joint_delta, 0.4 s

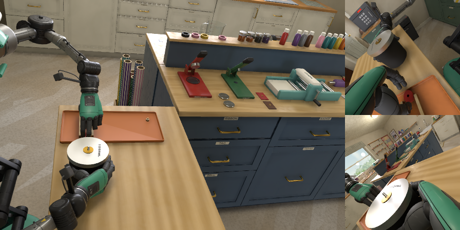R joints -1 49 -7 124 -71 42 -164, 398 -86 929, -24 94 -26, 97 25 1, 96, tips 15 -13 122, 21 111 122, 4 108 126, -12 107 122, -28 101 103. L joints 90 66 -87 125 103 -55 -32, 384 103 903, -1 0 -100, -9 100 0, 36, tips 15 -21 124, 23 -72 126, 6 -72 125, -10 -41 66, -21 -39 60. Torso joints 220. Camera 398 -789 1622, 26 79 -56, 97 -19 17

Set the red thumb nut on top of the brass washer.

R503502496501497499506496t499527503i500484505m501483502r501486503 L482499492496485515490501t500500500i500500500m500500500r500500500l500500500
